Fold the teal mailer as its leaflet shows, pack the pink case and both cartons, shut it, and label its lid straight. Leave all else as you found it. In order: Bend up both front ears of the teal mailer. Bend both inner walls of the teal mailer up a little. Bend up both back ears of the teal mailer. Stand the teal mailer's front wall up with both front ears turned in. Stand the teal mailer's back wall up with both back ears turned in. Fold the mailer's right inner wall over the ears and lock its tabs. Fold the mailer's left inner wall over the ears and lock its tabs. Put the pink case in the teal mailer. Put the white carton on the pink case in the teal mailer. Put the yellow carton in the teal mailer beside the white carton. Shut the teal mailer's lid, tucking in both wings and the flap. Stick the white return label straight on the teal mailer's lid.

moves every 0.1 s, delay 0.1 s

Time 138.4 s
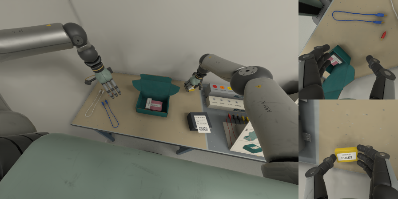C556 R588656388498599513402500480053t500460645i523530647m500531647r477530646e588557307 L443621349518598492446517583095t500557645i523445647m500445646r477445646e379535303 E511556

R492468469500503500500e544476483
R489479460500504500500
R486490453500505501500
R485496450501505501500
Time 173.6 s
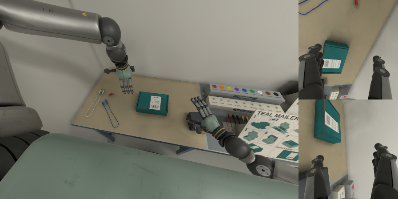C556 R561624316455528585506406534126t500424645i523574647m500574647r477574647e644567213 L467612359499597526494474596126t500576645i523426646m500426647r477426647e404516317 E511556

hold
hold
hold
hold
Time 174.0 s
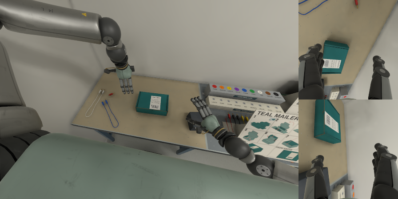C556 R561624316455528585506406534126t500424645i523574647m500574647r477574647e644567213 L467612359499597526494474596126t500576645i523426646m500426647r477426647e404516317 E511556

done
